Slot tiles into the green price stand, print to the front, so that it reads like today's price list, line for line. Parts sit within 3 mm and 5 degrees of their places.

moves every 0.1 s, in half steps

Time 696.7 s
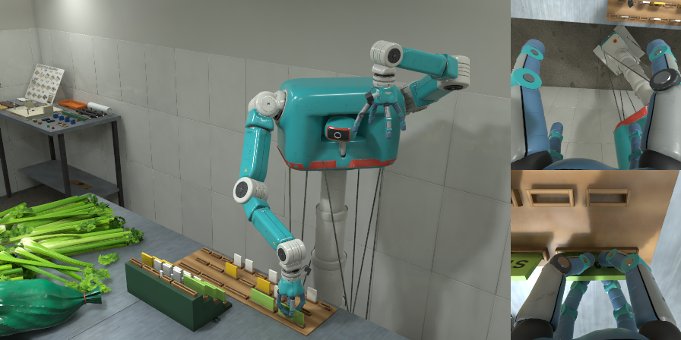C521 R525756608500600500509500400010t500489624i512500624m500512624r487500624e494680669 L588609627500600500401500485126t500573623i573500623m500427623r427500623e648575661

R500480502t500507497i492500496m500490495r509500496
R498464502t500520488i475500482m500473481r526500482
R494444501t500529477i464500465m500461464r538500465
R488428503t500530474i462500461m500459458r539500460
R470418503498498500500
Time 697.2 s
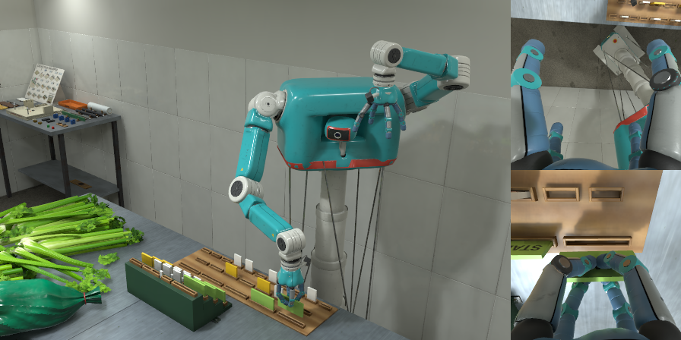C521 R524745608500600500509500400004t500492622i509500622m500510623r490500622e489679670 L588609626500600500401500485126t500573623i573500623m500427623r427500623e648575661

R448416502t500528476
R426426503498500500500m500460459
R412442504
R402458503498500498500
R398470502
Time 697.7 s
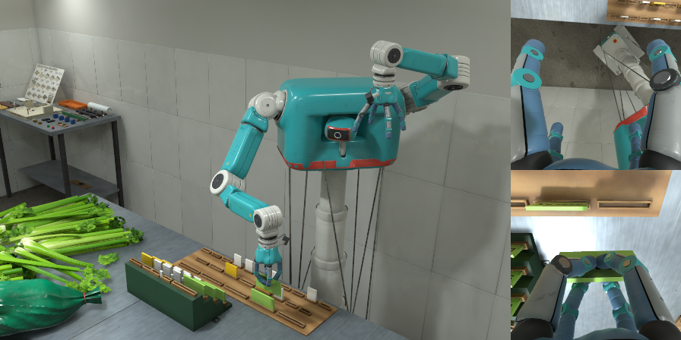C521 R504728608500600498509498400004t500492622i509500622m500510623r490500622e472676674 L588609626500600500401500485126t500573623i573500623m500427623r427500623e648575661

R396474502
R396474502498500500500
R396476502
R396476502498500500500
R396474504
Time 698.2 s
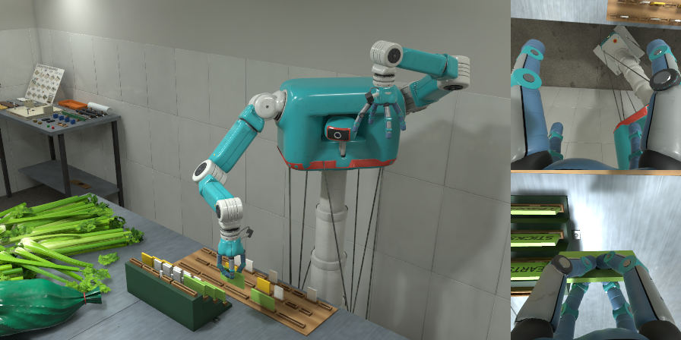C521 R476722609501600497509497401004t500492622i509500622m500510623r490500622e457669680 L588609627500600500401500485126t500573623i573500623m500427623r427500623e648575661

R396474504498500500500
R396478502498500500500
R398482502498498500500
R408490503496500500500
R422500503
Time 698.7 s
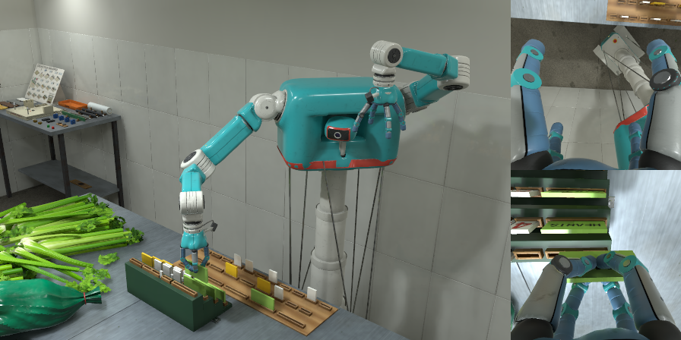C521 R449718609501600495510495401004t500492622i509500622m500510623r490500622e447661684 L588609626500600500401500485126t500573623i573500623m500427623r427500623e648575661

R448514502
R472522503
R490516503
hold
hold
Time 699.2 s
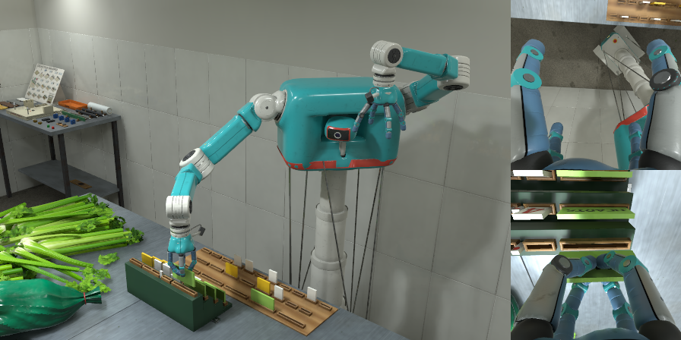C521 R441721610501600494510494401004t500492622i509500622m500510623r490500622e447661684 L588609626500600500401500485126t500573623i573500623m500427623r427500623e648575661

hold
R502512500504500502500
R502524498506502501500
R502524498
R500518500
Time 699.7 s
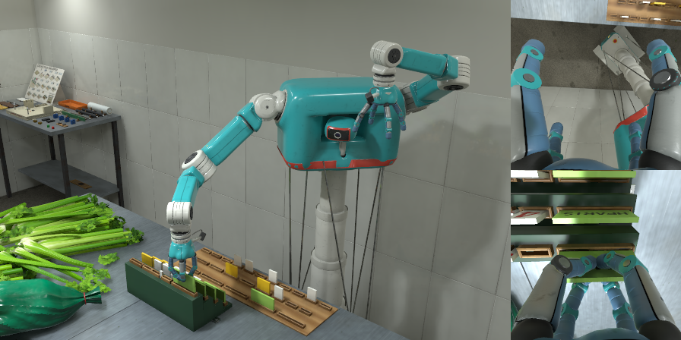C521 R442726609501600497509497400004t500492622i509500622m500510623r490500622e449662682 L588609626500600500401500485126t500573623i573500623m500427623r427500623e648575661

R500516502
R500516502
R500510502
Rt500527477i462501461m500460458
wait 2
Rt500515490i477500483m500475482r524500483
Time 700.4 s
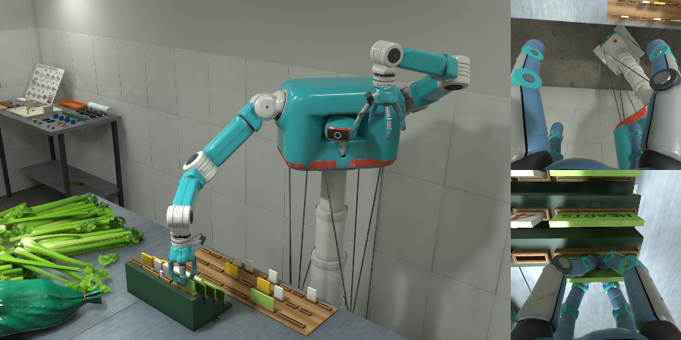C521 R442729609501600497509497400004t500492622i509500622m500510623r490500622e450663682 L588609627500600500401500485126t500573623i573500623m500427623r427500623e648575661

Rt500500501i499500500m500499500r501500500
Rt500499500i501500500m500501500r499500500
Rt500498500i503500500m500503500r497500500
Rt500497499i503500499m500503499r497500499
hold
Rt500498499i503500500m500502500r498500500
